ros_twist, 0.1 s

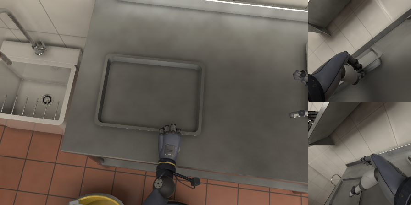R 588 -218 1185, 11 95 -30, 99 -9 10, 96, tips 15 -12 123, 21 106 124, 4 106 125, -13 107 122, -28 104 102. L 515 84 874, 65 -1 -76, -76 3 -65, 1, tips 15 -35 124, 21 -50 125, 4 -51 124, -13 -50 122, -28 -50 109. Camera 274 135 1916, 31 4 -95, 13 -99 0

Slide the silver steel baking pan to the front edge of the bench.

right_twist: {linear: {x: 0.000, y: 0.000, z: 0.000}, angular: {x: 0.00, y: 0.00, z: 0.00}}
right_gripper: {position: 0.096}
right_thumb: {thumb_x: 0.000, thumb_y: 0.000, thumb_z: 0.000}
right_index: {index_x: 0.000, index_y: 0.000, index_z: 0.000}
right_middle: {middle_x: 0.000, middle_y: 0.000, middle_z: 0.000}
right_ring: {ring_x: 0.000, ring_y: 0.000, ring_z: 0.000}
right_little: {little_x: 0.000, little_y: 0.000, little_z: 0.000}
left_twist: {linear: {x: -0.158, y: -0.122, z: -0.001}, angular: {x: -0.01, y: 0.06, z: -0.07}}
left_gripper: {position: 0.000}
left_thumb: {thumb_x: 0.000, thumb_y: 0.000, thumb_z: 0.000}
left_index: {index_x: 0.000, index_y: 0.000, index_z: 0.000}
left_middle: {middle_x: 0.000, middle_y: 0.000, middle_z: 0.000}
left_ring: {ring_x: 0.000, ring_y: 0.000, ring_z: 0.000}
left_little: {little_x: 0.000, little_y: 0.000, little_z: 0.000}
